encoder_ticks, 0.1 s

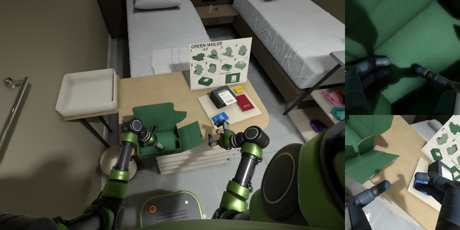R joints 38 -17 121 43 -110 -4, 426 -281 126, 79 24 -56, 56 -67 49, 46, tips 0 -32 129, 12 31 131, -12 31 131. L joints -16 2 92 39 -99 61, 458 30 7, 22 -14 -96, -69 -72 -6, 46, tips 0 32 129, 12 -31 130, -12 -31 131. Torso joints 693. Base. Head -10 58. Camera 96 -11 864, 52 -9 -85, -17 -98 0
2476,1849,3420,2535,794,2002,46,0,-32,129,12,31,131,-12,31,131,1865,2069,3093,2494,923,2740,46,0,32,129,12,-31,130,-12,-31,131,693,0,0,2048,1934,2709

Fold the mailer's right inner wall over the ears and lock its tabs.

2440,1932,3342,2645,788,2436,46,0,-32,129,12,31,131,-12,31,131,1854,2064,3077,2474,950,2736,58,0,45,135,12,-31,130,-12,-31,131,692,0,0,2048,1936,2709
